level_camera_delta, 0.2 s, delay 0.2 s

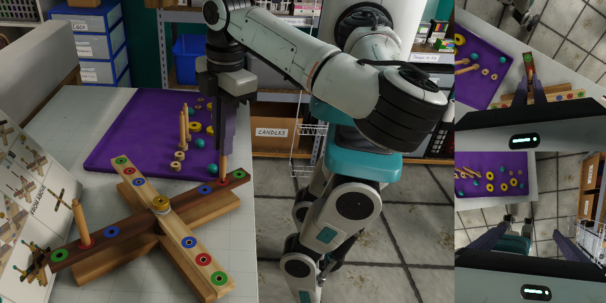R 163 221 1121, 0 100 0, 30 0 96, 128. L 5 402 596, 0 100 0, 57 0 -82, 13. Base. Camera 568, 2 57 82, 100 -3 0

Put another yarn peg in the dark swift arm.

R500500500 L500507500501500501499 B500500500
